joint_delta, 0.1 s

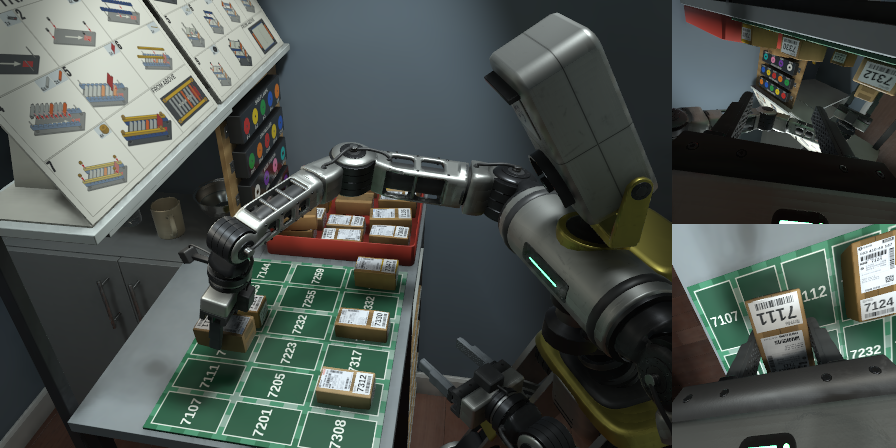R joints 100 25 -101 64 -91 83 68, 605 -188 98, 21 -11 -97, -47 -88 0, 54. L joints 2 46 -57 142 23 -11 3, 243 -37 79, 34 -94 0, 94 34 0, 73. Torso joints 367. Base. Camera 546 568 783, -17 -82 -54, -97 23 -5

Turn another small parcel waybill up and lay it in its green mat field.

R453422502349494461413494 L501500500500500500500500
